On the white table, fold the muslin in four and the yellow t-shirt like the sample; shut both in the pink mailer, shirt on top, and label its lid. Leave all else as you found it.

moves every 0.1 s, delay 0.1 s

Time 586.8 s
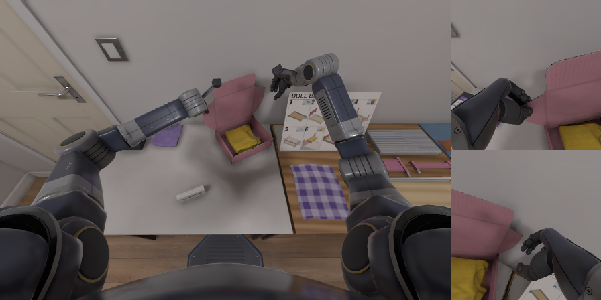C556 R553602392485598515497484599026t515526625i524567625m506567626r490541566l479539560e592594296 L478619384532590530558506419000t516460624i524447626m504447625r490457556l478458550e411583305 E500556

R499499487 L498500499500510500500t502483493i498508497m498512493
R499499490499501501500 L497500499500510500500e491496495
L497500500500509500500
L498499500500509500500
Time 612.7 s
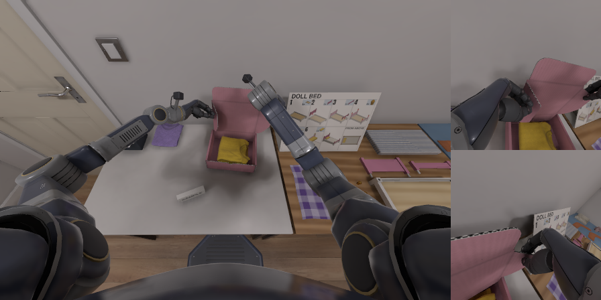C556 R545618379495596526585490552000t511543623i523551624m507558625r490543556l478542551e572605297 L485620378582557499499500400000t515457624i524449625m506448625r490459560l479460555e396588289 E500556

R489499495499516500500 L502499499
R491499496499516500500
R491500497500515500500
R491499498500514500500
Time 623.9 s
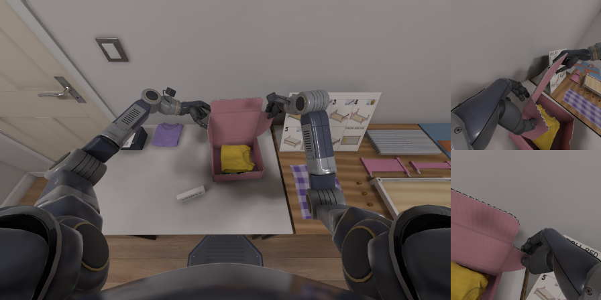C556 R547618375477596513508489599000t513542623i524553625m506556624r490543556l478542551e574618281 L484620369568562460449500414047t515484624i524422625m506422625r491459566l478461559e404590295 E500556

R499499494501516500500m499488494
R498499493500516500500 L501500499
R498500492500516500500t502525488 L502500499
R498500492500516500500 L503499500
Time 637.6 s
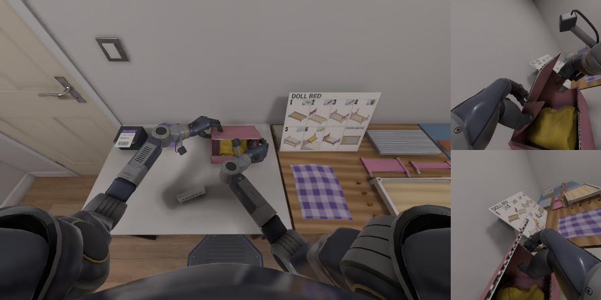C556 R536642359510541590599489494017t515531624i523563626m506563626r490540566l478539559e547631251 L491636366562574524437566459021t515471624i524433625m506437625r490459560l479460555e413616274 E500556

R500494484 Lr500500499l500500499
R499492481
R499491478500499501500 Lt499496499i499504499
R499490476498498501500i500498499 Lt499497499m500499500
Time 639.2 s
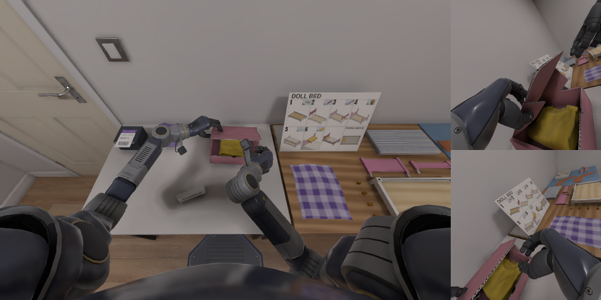C556 R527624334478562576597507522016t515531624i524562625m506562625r490540566l478539559e558631239 L491636366562574524437566459019t515469624i524433625m506438624r490458559l478459553e413616275 E500556

R489486499494493503500 Lr500500501l501500501
R488486499494493504500 Lr500501501
R487487500494493504500
R487487502494493504500
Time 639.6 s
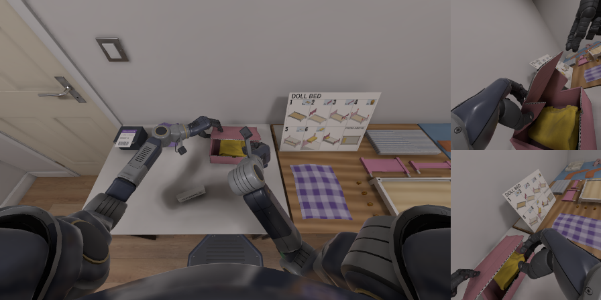C556 R521619334467567567594515532016t515531624i524562625m506562625r490540566l478539559e552631245 L491636366562574524437566459020t515470624i524433625m506437624r490458560l479459554e413616275 E500556

R486488504493493504500 Lt500495499i499505499
R484488507493493503500 Lt500494499m500501500
R482489509494493503500 Lt501493499i499506499r500499499l500500499
R482490511495494504500
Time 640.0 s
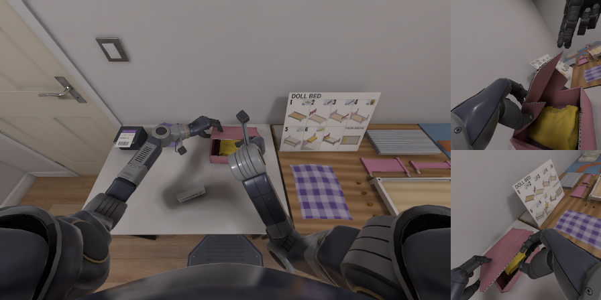C556 R514614336457571556589523539016t515531624i524562625m506562625r490540566l478539559e544630254 L491636366562574524437566459020t515470624i524433625m506438624r490459560l479459554e413616275 E500556

R483491511495495503500 Lt500495499i499505499
R486493509496495502500 Lt500497499i499504499m500499500
R490495507497496502500 Lt500498499r500501501l500500501
R494496504498498502500 Lt500499499i500503499r500501502l500501502
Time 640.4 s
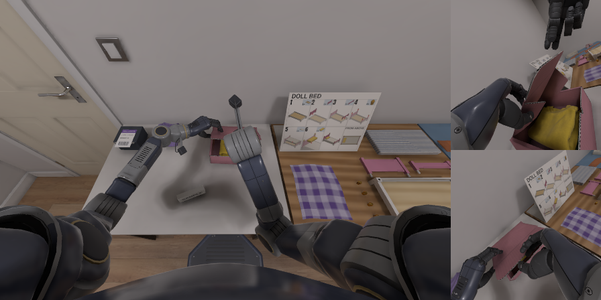C556 R507610340450573547585529545016t515531624i524562625m506562625r490540566l478539559e537627263 L491636366562574524437566459020t515470624i524433625m506438624r490458559l479459553e413616274 E500556

R497497502499499501500 Lt500498500m500499501
Lt500495499i500504499r500500502
hold
Lr499500500
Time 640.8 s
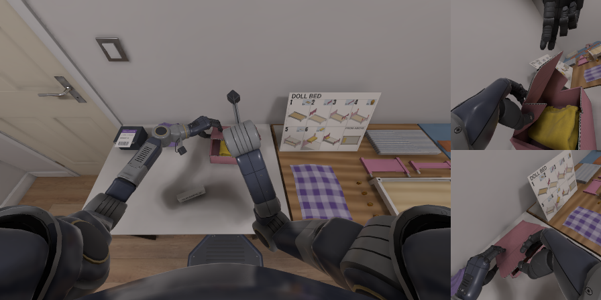C556 R505610342448573545584531545016t515531624i524562625m506562625r490540566l478539559e535626266 L491636366562574524437566459022t515471625i524433625m506436625r490459561l478460555e413616274 E500556

Lm500501499
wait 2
R501500499 Lt500494499i499505500m500501500r500500499l501499499
Lt501493498i499506499r500499498
Ll500499498
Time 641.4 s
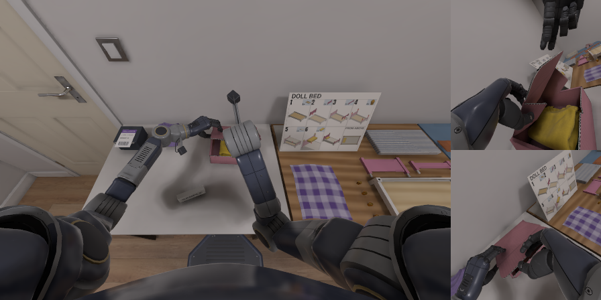C556 R505610342448573545584531545016t515531624i524562625m506562625r490540566l478539559e535626266 L491636366562574524437566459021t515471624i524433626m506437624r490459561l478460555e413616274 E500556

Lt500495499i500505499
Lt500497499i500504499m500499500
Lr500500501l501501501
Lt500498499i499503499r500501502l501501502
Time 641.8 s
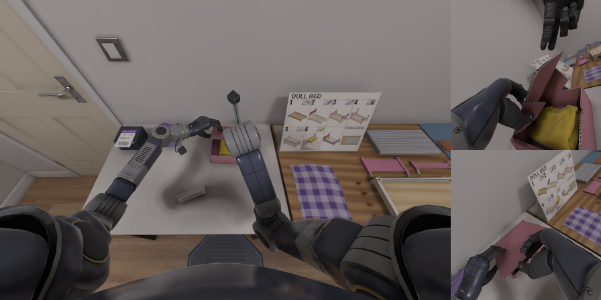C556 R505610342448573545584531545016t515531624i524562625m506562625r490540566l478539559e535626265 L491636366562574524437566459020t515470624i524433626m506438625r490458559l478459553e413616274 E500556

Rt515506500i501511502m500505502r500500501 Lm500499500
Rt538522491i503538499m500528505r500498514l501498505 Ll500500502
Rt548540477i503562486m500558499r496524546l497507528 Lt500496500r500500501
Rt534552462i501564472m498570485r493575547l487543544
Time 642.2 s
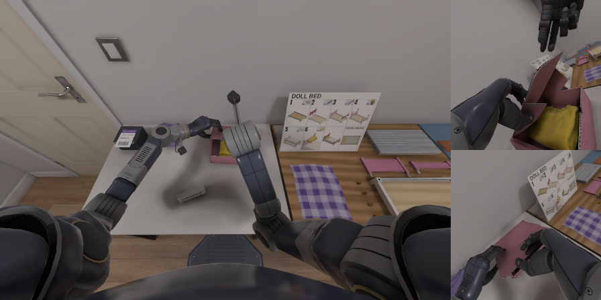C556 R505610342448573545584531545022t533538624i525577627m506572629r490539570l479538561e535626266 L491636366562574524437566459022t515472624i524433625m506437625r490459561l479460556e413616274 E500556

Rt503553456i499537479m498555477r492604511l477575524
Rt491534472i499515487m498527483l484571499
Rt493514487i500506494m499510491r500526487l497542482
Rt498499501i497494506m499498501r502502498l502510493
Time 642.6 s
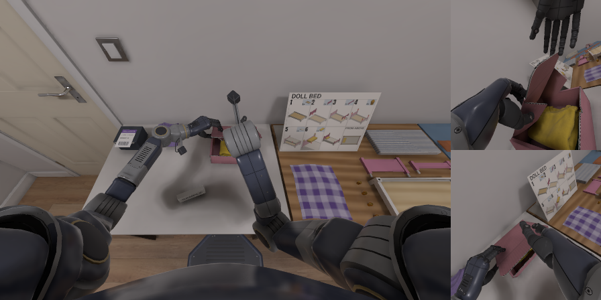C556 R505610342448573545584531545027t562599577i526638603m505645610r481636606l459607598e535626266 L491636366562574524437566459023t515471625i524431626m506436625r490459562l478460556e413616275 E500556

Rt498485510i491463524m499457517r503481512l501497502
Rt489472514i491430527m500412501r505431511l506461515
Rt477461508i496422514m502409464r507407477l514428495
Rt468460496i499448501m503445454r506429451l516432467
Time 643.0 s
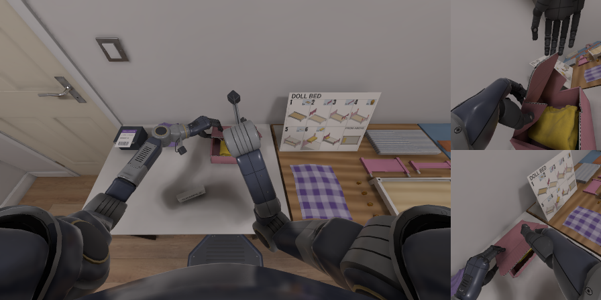C556 R505610342448573545584531545000t555588586i518603625m503598625r483610618l462606598e535626266 L491636366562574524437566459023t515471625i524431626m506436625r490459562l478460556e413616274 E500556

Rt477472492i500477497r503473454l504462461
Rt487484495i500495499l505492476
Rt494495497i500497499m500499494r501500494l503500493
Rt498498499i500497499m500500495l502500495 Li500506499
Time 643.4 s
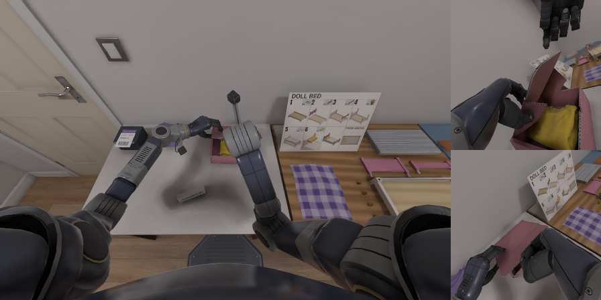C556 R505610342448573545584531545000t525547583i517553626m506543580r490540568l476538565e535626266 L491636366562574524437566459023t515471625i524431626m506436625r490459562l478460556e413616274 E500556

R500500500t498498499i500496499r500500499 Lt499495499m500501500r500500499l501500499
R499500502
R497500504t499499499l500501499
R496501505t499500499 Lt499496499r500500499l500500499
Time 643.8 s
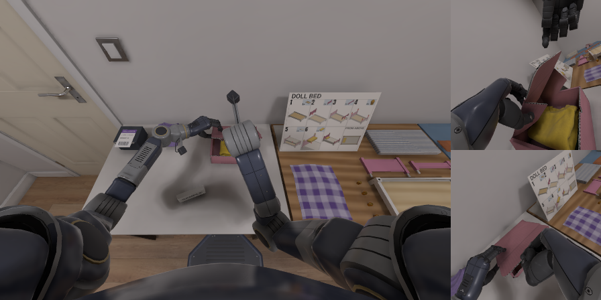C556 R505610342448573545584531545000t522545581i517549625m506543575r490540566l478538560e535626266 L491636366562574524437566459022t515471625i524431626m506437625r490459562l479460556e413616274 E500556

R494502506 Lm500499500
R493502507 Lt499497499i499505499r500500501l500500501
R492503507
R492504505
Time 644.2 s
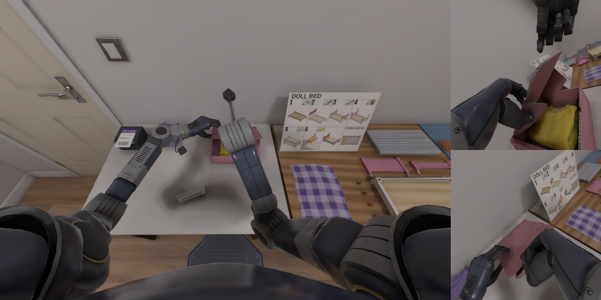C556 R502611345449573545584531545000t521544581i517548625m506543575r490540566l478539560e533625267 L491636366562574524437566459022t515471625i524431626m506437625r490459561l479460555e413616274 E500556

R493504504 Lt499495499i500507499m500501500
R494504503 Lt500493499m500502500r500500499l500500499
R494504502 Lt500493498r500499497l500500498
R494505500
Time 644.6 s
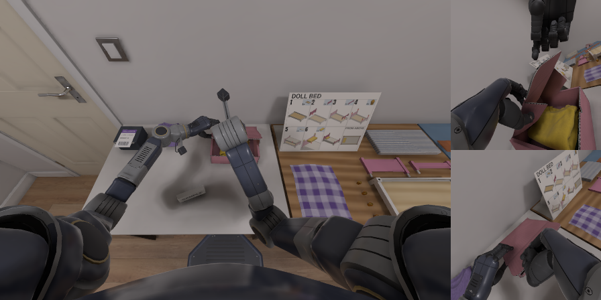C556 R499613348449573545584531545000t521544581i517548625m506543575r490540566l478539560e532624268 L491636366562574524437566459022t515471625i524432626m506437625r490459562l478460556e413616274 E500556

R494506499 Lt499496499i499505499m500499500
R495506498 Lt499498499r500500501
R495506495 Lm500498500l501500501
R496507493 Li500504499r500501502l501500502
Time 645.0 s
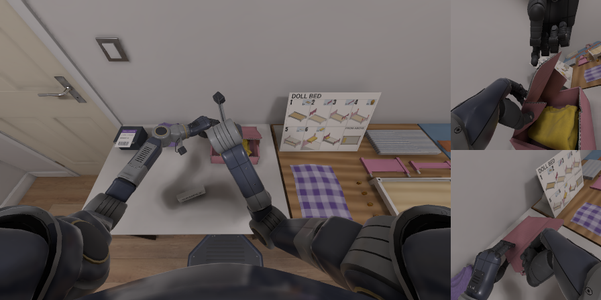C556 R496616348448573545584531545000t521544581i517548625m506543575r490540566l478539560e532625267 L491636366562574524437566459021t515470624i524432626m506437625r490458560l478460554e413616274 E500556

R498508492501500500500 Lt499496499i500505499r500501502
R500509492502500501500 Lt500492499i499507499m500502500r500501500l501500500
R501509493503500501500 Lt500490498i499508498m500503499r500499498l500499498
R501509493504500501500m500500499 Lt500489497r500500497
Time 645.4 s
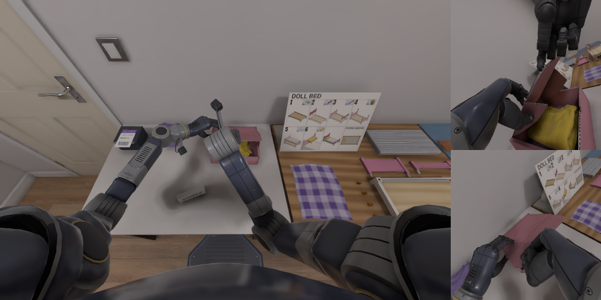C556 R494619345448572546584531546000t521544581i517548625m506543575r490540566l478539560e535626263 L491636366562574524437566459022t515472625i524433626m506437625r490459562l479460556e413616274 E500556

R501511494504501501500 Lt499492498i499505499r500500497l500500498
R501512495503501500500 Lt499496499i500502500m500499501r500499498l500500498
R501512497503501500500 Lr500499500l501500500
R501512498504500501500 Lt499498500m500498501r500500502l500500501
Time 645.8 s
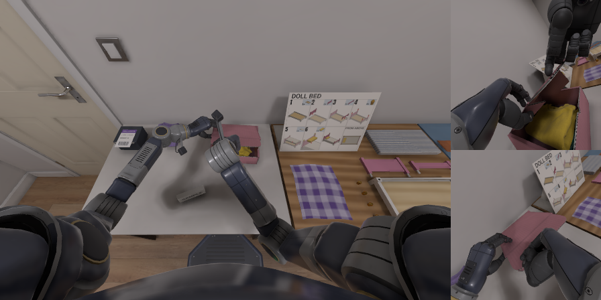C556 R494623343448569550584529547000t521544580i517546624m506543574r490540566l478539560e539629258 L491636366562574524437566459016t515469624i524436625m506439624r490459558l479459553e413616274 E500556

R501512498504500501500 Lt500498500i500500499r500501503l500501502
R501512498504500500500i499503501 Lr500501503l500501502
R500511500503500500500i499504501 Lt502497499i500499500l500501502
R500511501503500500500 Lt502499499i500499501m500499500r500501505l500501504
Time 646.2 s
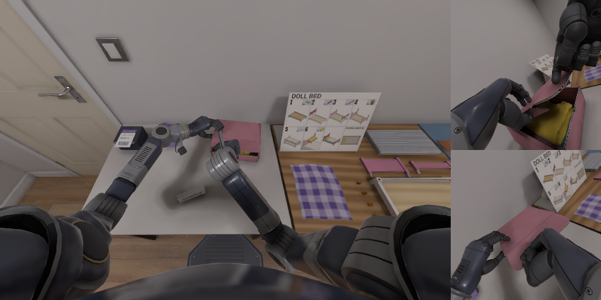C556 R495628343448565555584527548000t521544580i517547624m506543574r490540566l478539560e543630254 L491636366562575524437566459020t513472625i524437624m506437625r490459561l478460555e413616274 E500556

R500509501503500500500
Ri499504501 Lt503498499r500500502
R500502500 Lt503496499r500500501l501500501
Rr500501500 Lt504494499
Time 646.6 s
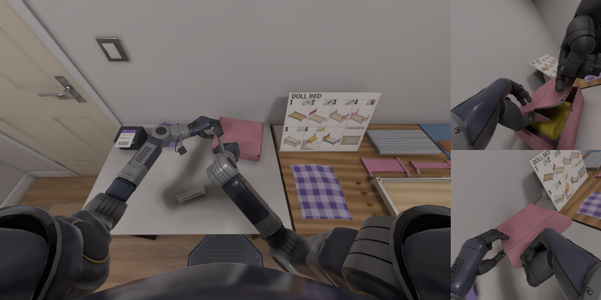C556 R495631344448563557584525548000t521544580i517547624m506543574r490540566l478539560e546630252 L491636367562574524437566459024t513474625i524435625m506436625r490460566l478461559e413616275 E500556

R501499499 L501499499
Ri499505502 Lt504493499
Lt504493499
Ri500503501
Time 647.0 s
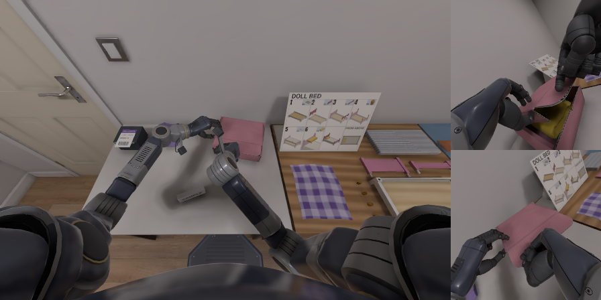C556 R495631343448563557584525548000t521544580i517548625m506543574r490541566l478539560e546630251 L491636367562574524437566459022t515473624i524435625m506436625r490460566l479461559e413616275 E500556

Ri500502501
hold
Ri500499500r500499500
Lt501498500
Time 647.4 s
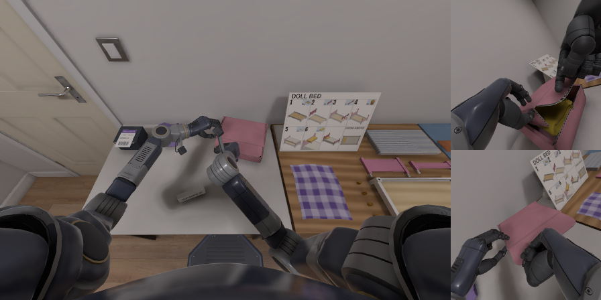C556 R495631344448563557584525549000t521544580i517551626m506543574r490541566l478539560e546630252 L491636367562574524437566459019t516469624i524435625m506436625r490460566l479461559e413616275 E500556

Ri500499500
Ri500499500 Lt500498500
Ri500498499 Lt500499500m500499500
L501500499
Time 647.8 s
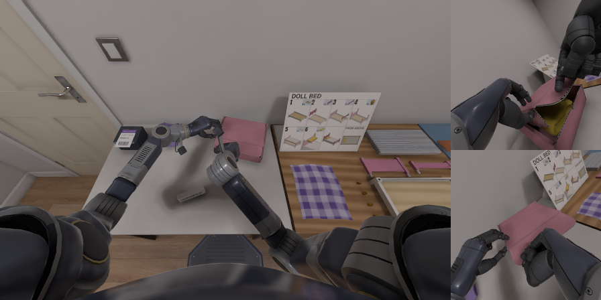C556 R495631344448563557584525549000t521544580i517550625m506543574r490540566l478539560e546630252 L491636367562575524437566459018t516469624i524435625m506436625r490460566l479461559e413616275 E500556

Ri500498499 L501501499t500501499i500499500m500499500
Ri499502501 L501502499
L501503499t500503500i500498500m500498500
Ri499501500 L500503499t500503500
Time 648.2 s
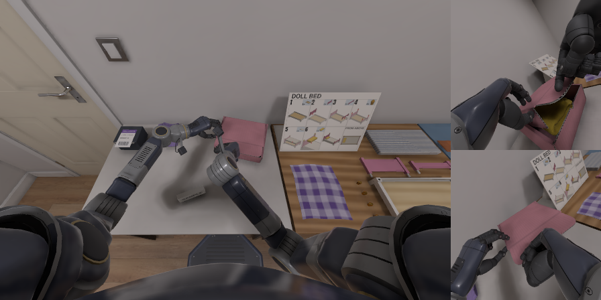C556 R495631344448563557584525549000t521544580i517548624m506543574r490540566l478539560e546630252 L491637367562575524437566459020t516470624i524435625m506435625r490460566l479461559e414616275 E500556

Ri500498499 L500503499t500504500i500498500m500498500
Ri500497499 L501503499t500503500
Ri500497499 L501503499i500498500m500498500
L500503499
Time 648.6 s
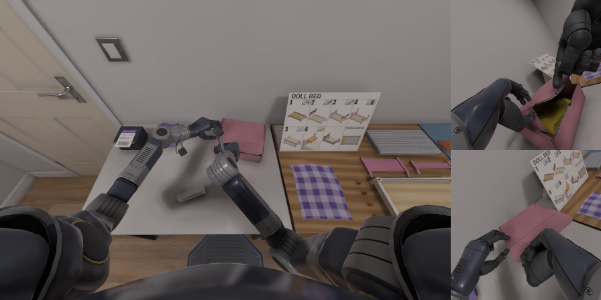C556 R495631344448563557584525549000t521544580i517548624m506543574r490540566l478539560e546630252 L491638366562575524437566459026t515474624i524433625m506433625r490460566l479461559e414616274 E500556

Ri500498499 L500503499t500503500i500498500m500497500
Ri500498500 L500503499i500498500m500498500
L501503499t500507500i500494500m500494500
Ri499500500 L501502499
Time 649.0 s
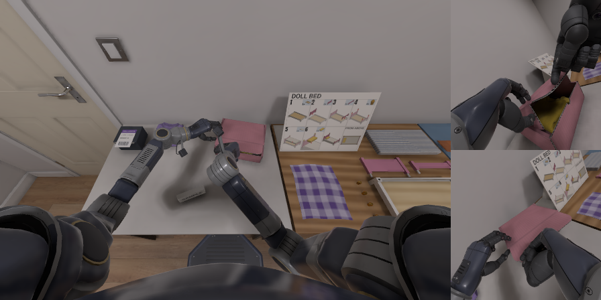C556 R495631344448563557584525549000t521544580i518545623m506543574r490540566l478539560e546630252 L491640367562575524437566459031t515476624i524430625m506430625r490460566l479461559e415617274 E500556

Ri499502500 L501503499t500508501i500492500m500493500
Ri500502501 L501503499i500493499m500494500
L501503499t500507500i500491499m500493500
L500503499t500506500i499491500m500494500
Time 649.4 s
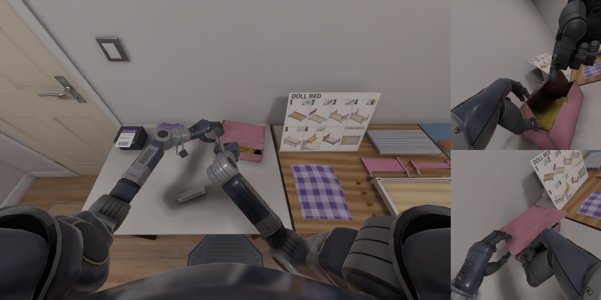C556 R495631344448563557584525549000t521544580i518546624m506543574r490540566l478539560e546630252 L491641367562574524437566459048t515484625i524421625m506422625r490460566l479461559e416617274 E500556

Ri499502501 L500503499t500506500i499492500m500494500
L501503499t500506500i499492500m500494500
L501502499t500506500i500493500m500494500
L501501499
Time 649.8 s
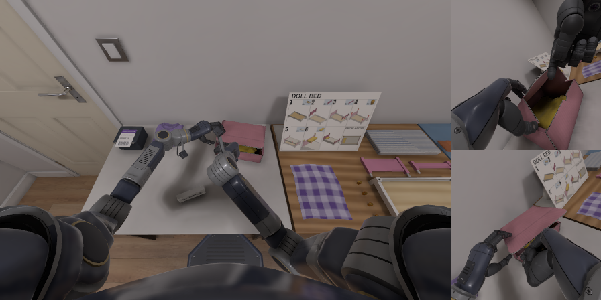C556 R495631344448563557584525549000t521544580i517548624m506543574r490540566l478539560e546630252 L491643367562574524437566459064t515491625i523410625m506414625r490460566l479461559e416618274 E500556

Li501502500
L500500499i501504500
Li500505500
hold
Li500505501
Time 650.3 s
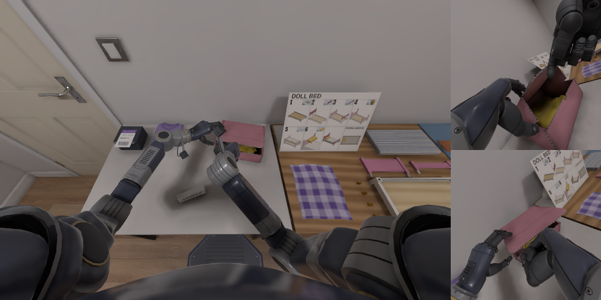C556 R494631344448563557584525549000t521544580i517548625m506543574r490540566l478539560e545630252 L491643367562574524437566459072t515496625i524408625m506410625r490460566l479461559e416618274 E500556

hold
Li500505501
hold
Li500504500
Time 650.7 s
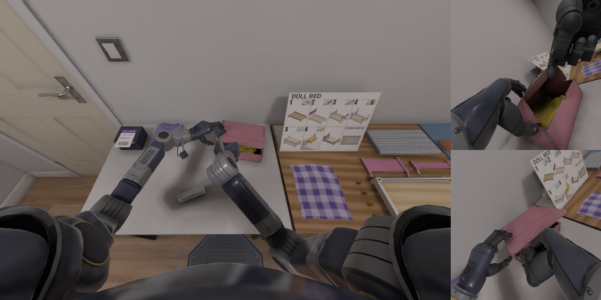C556 R495631344448563557584525549000t521544580i517548625m506543574r490540566l478539560e546630252 L491644367562574524437566459071t515496625i524410626m506410625r490460566l479461559e416618274 E500556

Li500504500
R501498499500501500500
R501496498
R501495498500501500500
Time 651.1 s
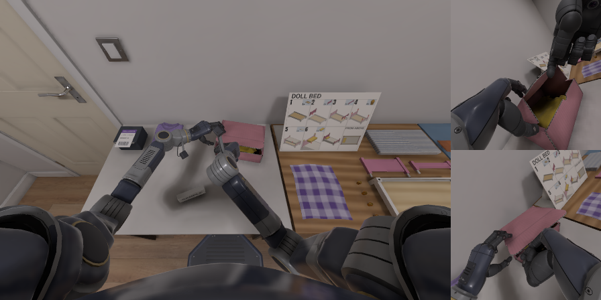C556 R495631344448564558584525548000t521544580i517548625m506543574r490540566l478539560e545630252 L491644367562574524437566459070t515496625i524411626m506410625r490460566l479461559e416618274 E500556

R502493498500502500500
R503491497499503500500
R503490497499503500500 Li499502500
R504490497499504500500
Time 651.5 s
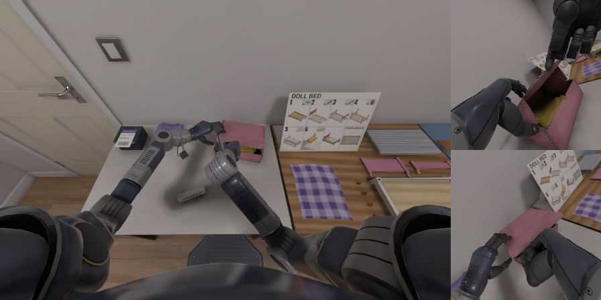C556 R496628343450564559586525545000t521544580i517548625m506543574r490540566l478539560e544630253 L491644367562574524437566459070t515496625i524411626m506410625r490460566l479461559e416618274 E500556

R506491498499504500500
R507493498499505500500
R508495500499505500500
R509498501499503500500
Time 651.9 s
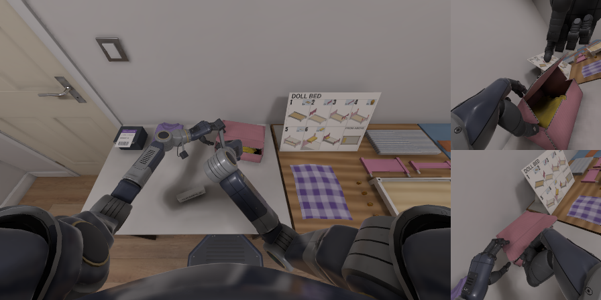C556 R498624342454565561589526539000t521544580i517548625m506543574r490540566l478539560e542630255 L491644367562574524437566459070t515496625i523411625m506410625r490460566l479461559e416618274 E500556

R511500502499502500500
R512500503499502500500 Li500501500
R512500505500503500500
R513500506500503500500
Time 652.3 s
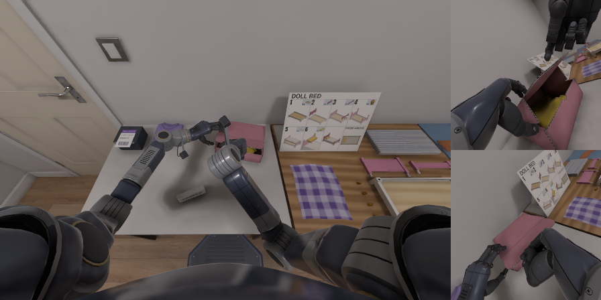C556 R503624344457566561590527535000t521544580i517548625m506543574r490540566l478539560e542630255 L491644367562574524437566459070t515496625i523411625m506410625r490460566l479461559e416618274 E500556

R514500506499503500500
R513500505
R512500503499502500500 Li501501500
R510501501499502500500
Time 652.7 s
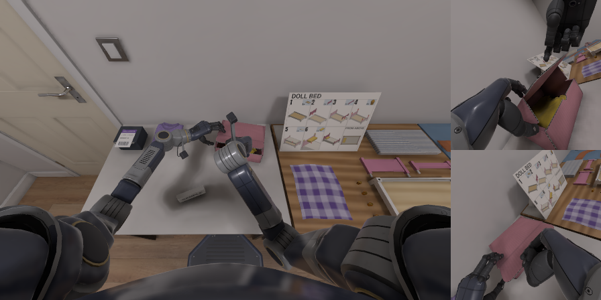C556 R508625347459567562591527531000t521544580i517548625m506543574r490540566l478539560e542630256 L491644367562574524437566459070t515496625i523411625m506410625r490460566l479461559e416618274 E500556

R509503500500502501500 L500498499t500498500i500502500m500502500
R509506498 L500495499500499501500t500493500i499504500m500504500r500499498l500499499
R507508496 L499490501t500493500r500500497l500499498
R505511494 L499485503499498502500t500492500i500505500m500504500
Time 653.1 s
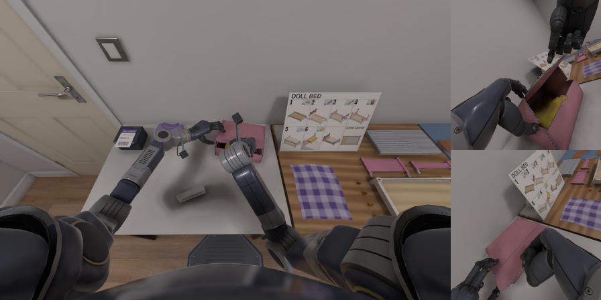C556 R512627347460567563592528529000t521544580i517548625m506543574r490540566l478539560e544630254 L490642367562575524437565458064t515492625i523413625m506413625r490460565l479461559e416618274 E500556

R504512494i500499500m500500501 L499483505499497503500t500494500i500505500m500505500r499500498l500500498e489490507
R502512495 L500482507499496503500t500493500i500506500m500506500r499499498
R500511495 L501486509498495504500t500499500i500503500m500503500r500500503l500501503
R499511495 L504493511497494505500t500498500i500502500m500502500
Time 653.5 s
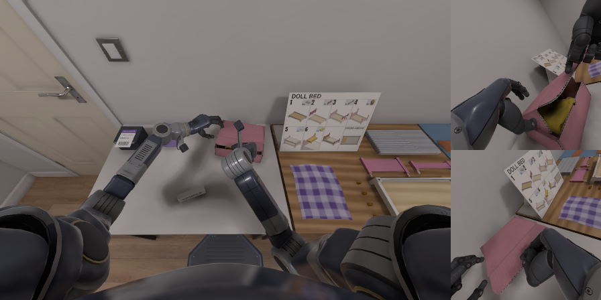C556 R513632345460567563592528529000t521544580i517547624m506543574r490540566l478539560e547631250 L490636370557578526437562454049t515484625i523420625m506419625r490459562l479460556e412614276 E500556

R499512494i500501500m500501500 L509498512497493506500t500489498i500506499m500506499r500500501l500500501
R500512494 L512499514497493506500t500496500i500505500m500505500r500500501l500500501
R500511495 L515499515498493506500t500497500i500505500m500506500
R500511496 L517499516498493506500t500498501i500504501m500504501e500477528
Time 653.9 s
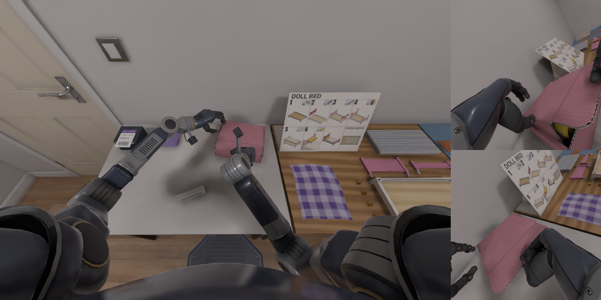C556 R513637343460567563592528529000t521544580i518546624m506544574r490540566l478539560e550631247 L493635376547584527437554444038t515478624i523425625m506424625r490460565l478461559e410608283 E500556

R499511496 L518499516497493506500t500497500i500510500m500510500
R499512496 L518499517497493506500t500496500i500505500m500505500
R500512496i499503501 L518500516498493505500t500496500i500506500m500505500
R500511496 L517500516499494504500t500496500i500505500m500505500
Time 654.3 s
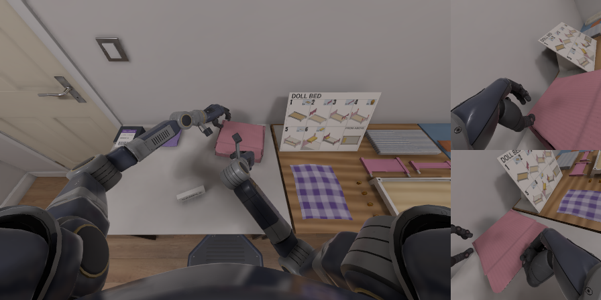C556 R512642341460567563592528529000t521544580i518546624m506544574r490540566l478539560e552631245 L500635384537589528438545436028t515475624i523433625m506432625r490460566l478461560e411597296 E500556

R500511497i499504501 L517502516498495504500t500496500i500505500
R500512497i499504501 L517504517498495504500t500495500i500505500m500505500
R500512497 L518507518499495504500i500505500m500505500
R501511498 L518509518499495504500t500496500
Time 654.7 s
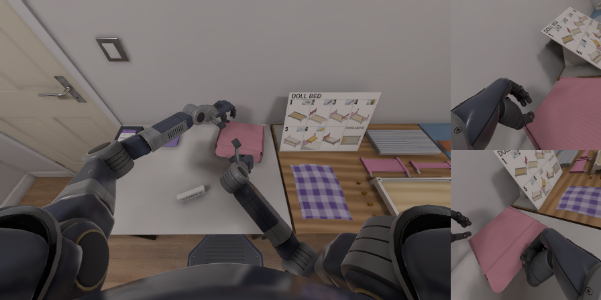C556 R512647341460566563592528529000t521544580i517546624m506544574r490540566l478539560e554631243 L507637392529592528441540430016t515470625i523439626m506438625r490460566l478461560e420593304 E500556

R501510498i499505502 L517511516499495503500t500495500i500504500m500505500
R500509498 L515512514499495503500t500495500
R500507498 L512513511499496504500t500495500i500506500m500505500e527493509
R500505499 L509514508499496503500t500495500i500506500m500505500
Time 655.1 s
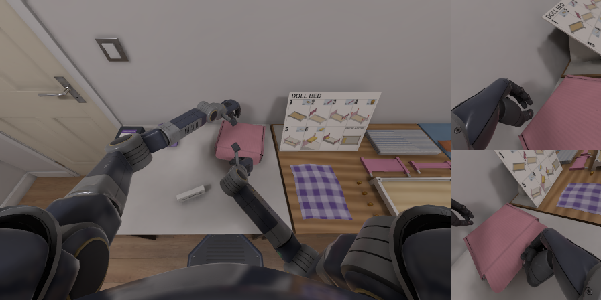C556 R512652340460566563592528529000t521544580i517549625m506544574r490540566l478539560e555631242 L514642399522594527444535425006t516464625i523443626m506444626r490460566l478461560e433591310 E500556

R500504499i499503501 L505515506499497502500t499495500m500505500
R500503499 L502515503t499495500
Ri500502500 L501512501t500493497i499505498m500504498r500500499l501500499
Ri500501500 L500508499t502484493i498509496m499508495r500500497l501500497
